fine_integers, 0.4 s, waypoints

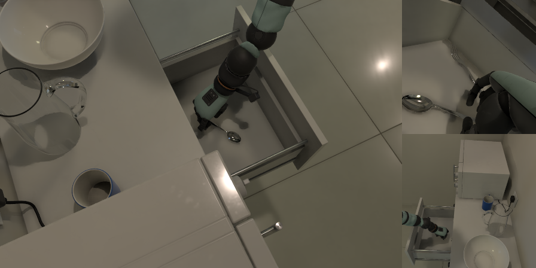R 301 88 24, -7 0 -100, 100 2 -7, 8, tips 16 30 108, 22 63 109, 5 43 74, -11 40 66, -27 38 60. Base. Camera 578 406 1007, -21 -29 -93, -81 59 0
30100,8842,2383,-21685,-22094,736,847,1569,2987,10814,2237,6331,10942,500,4335,7426,-1134,4048,6616,-2702,3750,5965,0,0,0

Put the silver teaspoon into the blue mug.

30079,8979,-290,-21559,-22175,871,889,1574,3001,10796,2233,6395,10956,500,4338,7492,-1127,4065,6589,-2701,3750,5911,-7,14,-1
